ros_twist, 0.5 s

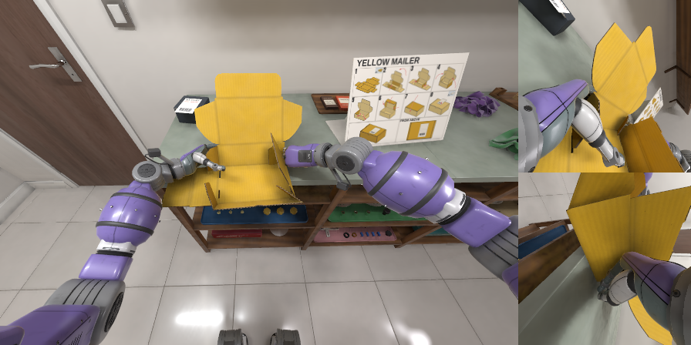R 584 -118 887, 74 -2 -67, -1 100 -4, 0, tips 15 40 124, 21 51 125, 4 46 124, -12 51 122. L 555 103 927, -4 -100 -5, -98 3 19, 96, tips 16 18 119, 20 -112 121, 4 -113 122, -12 -113 119. Base. Head 0 50. Camera 160 0 1316, 64 0 -77, 0 -100 0

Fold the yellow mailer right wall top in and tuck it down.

right_twist: {linear: {x: 0.000, y: 0.000, z: 0.000}, angular: {x: 0.00, y: 0.00, z: 0.00}}
right_gripper: {position: 0.023}
right_thumb: {thumb_x: 0.000, thumb_y: -0.023, thumb_z: 0.002}
right_index: {index_x: 0.000, index_y: 0.025, index_z: -0.001}
right_middle: {middle_x: -0.001, middle_y: 0.037, middle_z: -0.001}
right_ring: {ring_x: 0.000, ring_y: 0.021, ring_z: 0.000}
left_twist: {linear: {x: 0.000, y: 0.000, z: 0.000}, angular: {x: 0.00, y: 0.00, z: 0.00}}
left_gripper: {position: 0.096}
left_thumb: {thumb_x: 0.000, thumb_y: 0.000, thumb_z: 0.000}
left_index: {index_x: 0.003, index_y: 0.001, index_z: 0.000}
left_middle: {middle_x: 0.000, middle_y: 0.000, middle_z: 0.000}
left_ring: {ring_x: 0.000, ring_y: 0.000, ring_z: 0.000}
cmd_vel: {linear: {x: 0.000, y: 0.000}, angular: {z: 0.000}}
head: {pan: 0.00, tilt: 0.00}
